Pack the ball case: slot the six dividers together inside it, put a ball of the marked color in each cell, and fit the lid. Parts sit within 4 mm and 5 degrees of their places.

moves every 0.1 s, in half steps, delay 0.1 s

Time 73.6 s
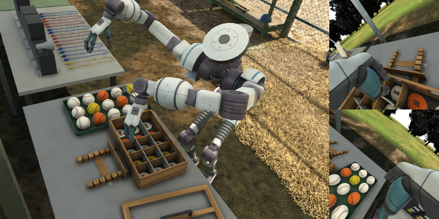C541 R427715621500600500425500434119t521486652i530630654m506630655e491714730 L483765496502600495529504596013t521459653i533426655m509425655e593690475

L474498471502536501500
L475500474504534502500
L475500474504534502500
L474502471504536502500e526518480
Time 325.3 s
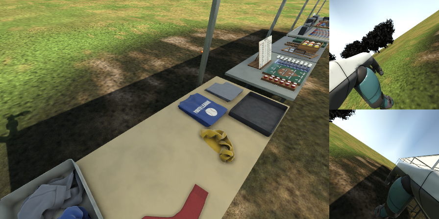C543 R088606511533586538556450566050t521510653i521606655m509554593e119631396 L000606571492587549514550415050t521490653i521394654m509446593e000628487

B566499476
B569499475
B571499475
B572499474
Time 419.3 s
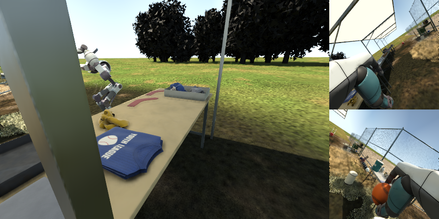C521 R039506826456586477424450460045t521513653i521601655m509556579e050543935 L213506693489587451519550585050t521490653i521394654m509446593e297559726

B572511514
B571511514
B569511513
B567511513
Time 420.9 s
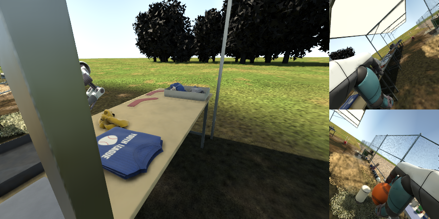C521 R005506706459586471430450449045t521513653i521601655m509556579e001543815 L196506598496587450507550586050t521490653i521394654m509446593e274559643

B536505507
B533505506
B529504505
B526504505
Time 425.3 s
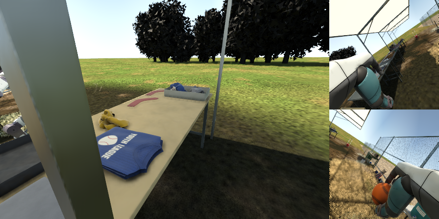C521 R000506523460586469432450447045t521513653i521601655m509556579e000543632 L116506422498587450504550587050t521490653i521394654m509446593e192559469

B576501500
B576501500
B576500500
B575500500
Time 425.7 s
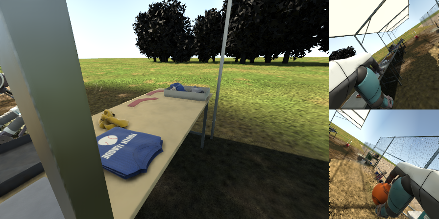C521 R000506494460586469432450447045t521513653i521601655m509556579e000543603 L100506392498587450504550587050t521490653i521394654m509446593e177559439

B574500500
B573500500
B572501500
B571501500
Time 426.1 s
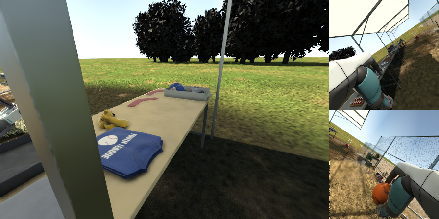C521 R000506465460586469432450447045t521513653i521601655m509556579e000543574 L085506364498587450504550587050t521490653i521394654m509446593e162559411

B569500500
B568500500
B566500500
B564500499
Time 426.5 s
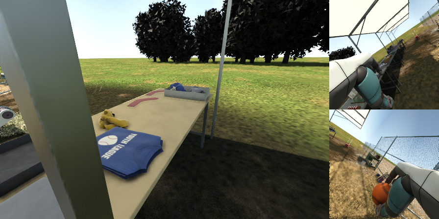C521 R000506439460586469432450447045t521513653i521601655m509556579e000543548 L072506337498587450504550587050t521490653i521394654m509446593e149559384

B562501500
B560501500
B557500500
B555500500
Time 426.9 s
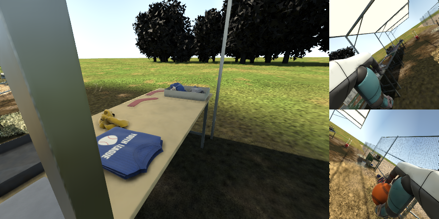C521 R000506415460586469432450447045t521513653i521601655m509556579e000543524 L060506314498587450504550587050t521490653i521394654m509446593e137559361

B552500500
B549500500
B547500500
B544501500
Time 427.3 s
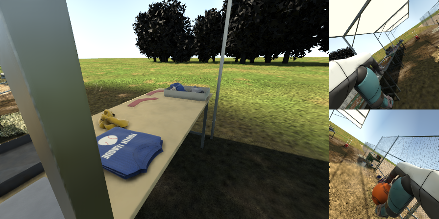C521 R000506396460586469432450447045t521513653i521601655m509556579e000543505 L050506294498587450504550587050t521490653i521394654m509446593e127559341

B541501500
B537500500
B534500500
B531500499
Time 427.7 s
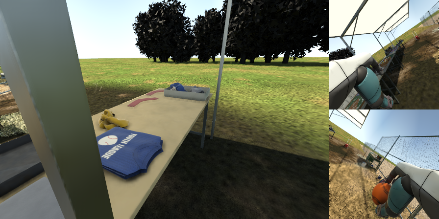C521 R000506381460586469432450447045t521513653i521601655m509556579e000543490 L042506279498587450504550587050t521490653i521394654m509446593e119559326

B528500499
B524500500
B521500501
B517500500
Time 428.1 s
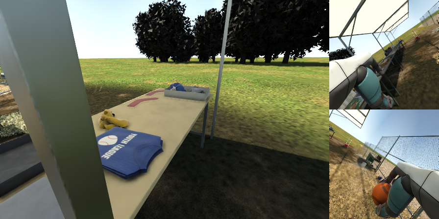C521 R000506371460587469432450447045t521513653i521601655m509556579e000543481 L037506270498587450504550587050t521490653i521394654m509446593e114559317

B513500500
B510500500
B506500500
hold
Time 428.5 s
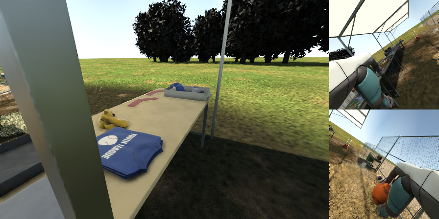C521 R000506368460586469431450447045t521513653i521601655m509556579e000543477 L035506266498587450504550587050t521490653i521394654m509446593e112559313

hold
hold
hold
hold
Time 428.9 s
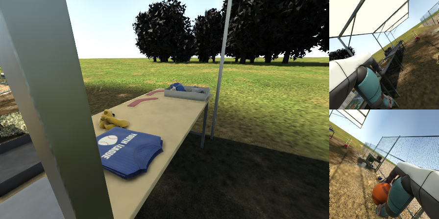C521 R000505368460586469432450447045t521513653i521601655m509556579e000543477 L035506266498587450504550586050t521490653i521394654m509446593e112559313

hold
B502500500
B505500500
B508500500
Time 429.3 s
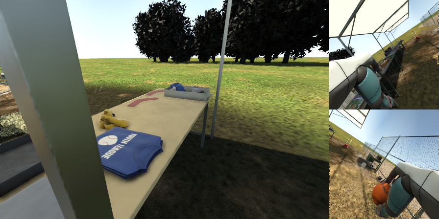C521 R000505367460586469432450447045t521513653i521601655m509556579e000543476 L035505266498587450504550586050t521490653i521394654m509446593e111559312

B512500500
B516500500
B520500500
B524499500
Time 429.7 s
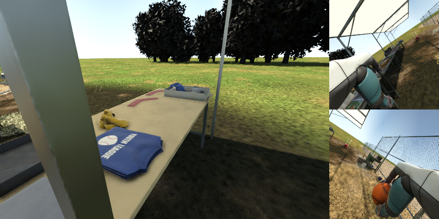C521 R000505361460586469432450447045t521513653i521601655m509556579e000543470 L032506260498587450504550586050t521490653i521394654m509446593e108559306

B527499500
B530500500
B534500501
B537499501
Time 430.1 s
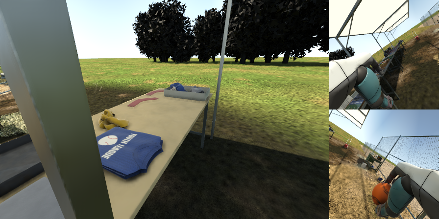C521 R000505350460586469432450447045t521513653i521601655m509556579e000543459 L025506248498587450504550586050t521490653i521394654m509446593e102559295

B540499500
B544499500
B547500500
B549500500
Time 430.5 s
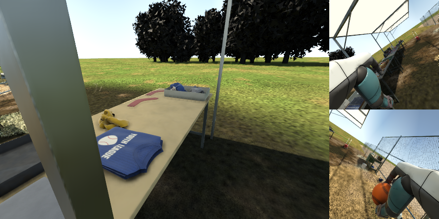C521 R000506333460586469432450447045t521513653i521601655m509556579e000543442 L017505232498587450504550586050t521490653i521394654m509446593e094559278

B552499500
B555499501
B558499501
B560499500
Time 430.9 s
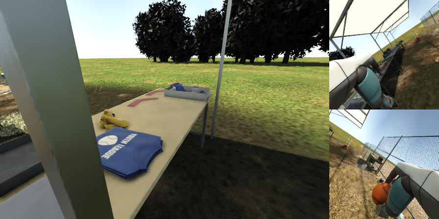C521 R000505312460586469432450447045t521513653i521601655m509556579e000543421 L006506211498587450504550586050t521490653i521394654m509446593e083559257

B562499500
B564499501
B566499501
B568499500
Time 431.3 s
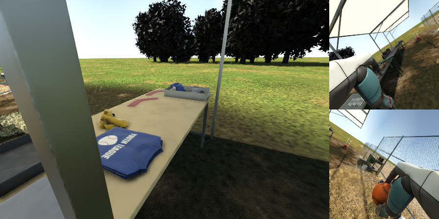C521 R000505287460586469432450447045t521513653i521601655m509556579e000543396 L000506186498587450504550586050t521490653i521394654m509446593e070559233

B570499500
B571499501
B572499501
B573499500
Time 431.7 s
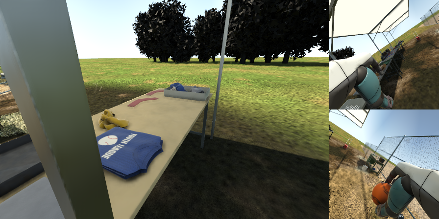C521 R000506259460586469432450447045t521513653i521601655m509556579e000543368 L000506159498587450503550587050t521490653i521394654m509446593e055559206

B574499500
B575499501
B576499501
B576499500
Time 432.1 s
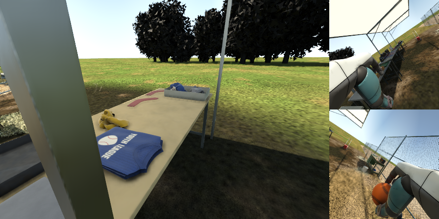C521 R000506230460586469432450447045t521513653i521601655m509556579e000543339 L000506130498587450503550587050t521490653i521394654m509446593e040559177

B576499500
B576499501
B576499501
B576499500
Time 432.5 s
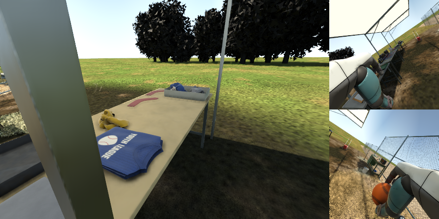C521 R000506201460586469432450447045t521513653i521601655m509556579e000543309 L000506101498587450503550587050t521490653i521394654m509446593e025559148

B575499500
B574499501
B573499501
B573499500
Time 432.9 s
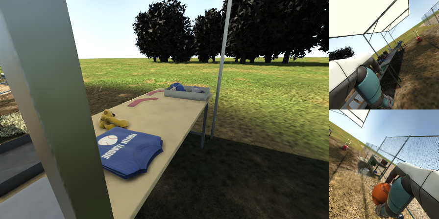C521 R000506171460586469432450446045t521513653i521601655m509556579e000543280 L000506072498587450503550587050t521490653i521394654m509446593e010559119

B571499500
B570499501
B568499501
B566499500
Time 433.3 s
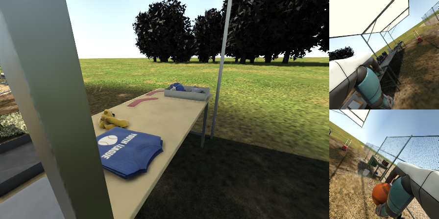C521 R000506144461586469432450446045t521513653i521601655m509556579e000543253 L000506044498587450503550587050t521490653i521394654m509446593e000559092

B564499500
B563499500
B560499501
B558499501
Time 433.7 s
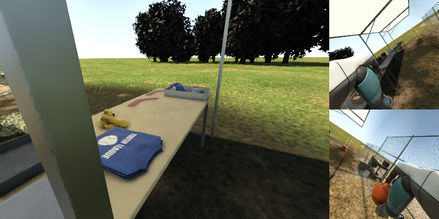C521 R000506120461586469432450446045t521513653i521601655m509556579e000543228 L000506020498587450503550587050t521490653i521394654m509446593e000559068

B555499500
B552500500
B549500500
B547499501
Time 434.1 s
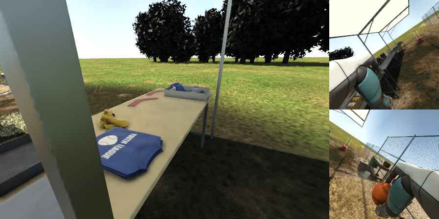C521 R000506099461586469432450446045t521513653i521601655m509556579e000543208 L000506000498587450503550587050t521490653i521394654m509446593e000559048

B544499500
B541499500
B537500500
B534500501
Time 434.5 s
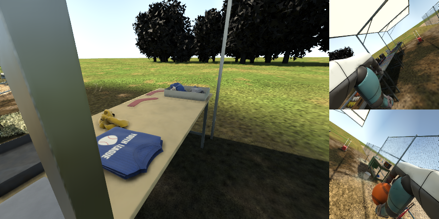C521 R000506083461587469432450446045t521513653i521601655m509556579e000543192 L000506000499587450503550587050t521490653i521394654m509446593e000559032

B531500500
B527499500
B523499500
B520500500
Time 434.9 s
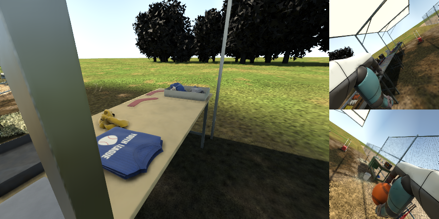C521 R000506072461587469432450446045t521513653i521601655m509556579e000543181 L000506000498587450503550587050t521490653i521394654m509446593e000559021

B517500500
B513500500
B509500500
B505500500
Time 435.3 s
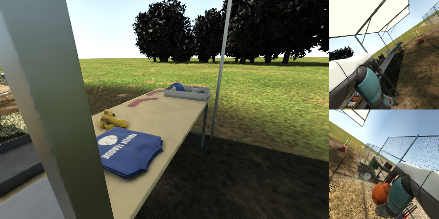C521 R000506066461587469432450446045t521513653i521601655m509556579e000543175 L000506000498587450503550587050t521490653i521394654m509446593e000559016

hold
B502498503
B505496506
B509494510
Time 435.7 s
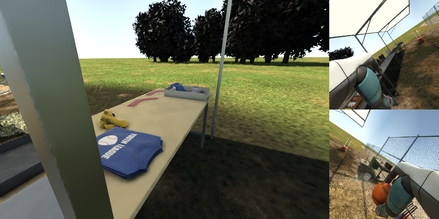C521 R000505065461586468433449446045t521513653i521601655m509556579e000543173 L000505000499586450502550586050t521490653i521394654m509446593e000559016

B513492513
B516490517
B519488521
B522486524
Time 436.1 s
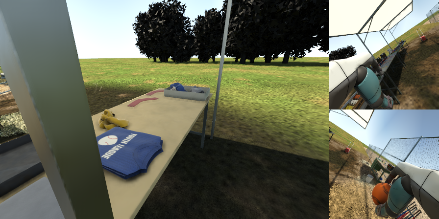C521 R000506052462586466436450442045t521513653i521601655m509556579e000543160 L000506000501587450498550587050t521490653i521394654m509446593e000559017

B525483528
B529481531
B532480534
B534479537
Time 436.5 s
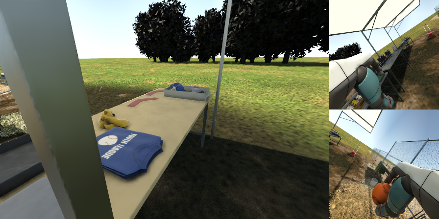C521 R000506030466586463441450437045t521513653i521601655m509556579e000543135 L000506000506587450490550586050t521490653i521394654m509446593e000559020

B537477541
B540475544
B543473546
B545472548
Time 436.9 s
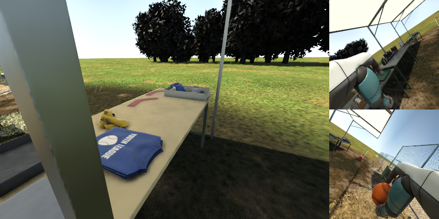C521 R000505000471586459450450430045t521513653i521601655m509556579e000543099 L000506000512587451479550584050t521490653i521394654m509446593e000559024

B547471551
B549470553
B552469555
B554468557
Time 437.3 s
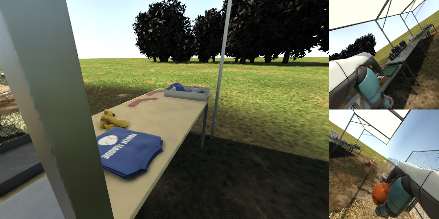C521 R000505000478586455462450422045t521513653i521601655m509556579e000543052 L000506000520586454465550579050t521490653i521394654m509446593e000559028

B555467560
B556466561
B558465562
B559464563
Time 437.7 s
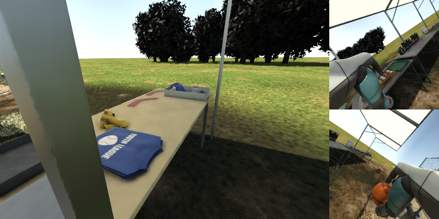C521 R000505000486586452477450417045t521513653i521601655m509556579e000543000 L000506000528587458452550572050t521490653i521394654m509446593e000559033

B560464564
B561464565
B561464566
B561463566
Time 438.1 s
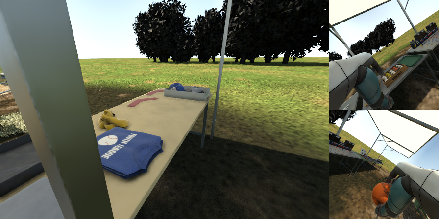C521 R000506000496587450494450414045t521513653i521601655m509556579e000543000 L000506000536587465438550561050t521490653i521394654m509446593e000559038

B562463566
B562463566
B561464565
B561464565
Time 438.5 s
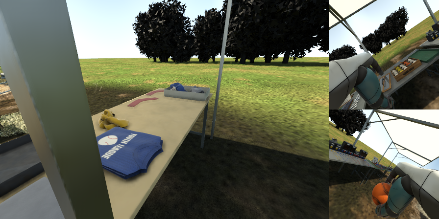C521 R000506000506587450511450414045t521513653i521601655m509556579e000543000 L000506000542587473428550547050t521490653i521394654m509446593e000559043

B560464564
B559465564
B558465562
B557466561
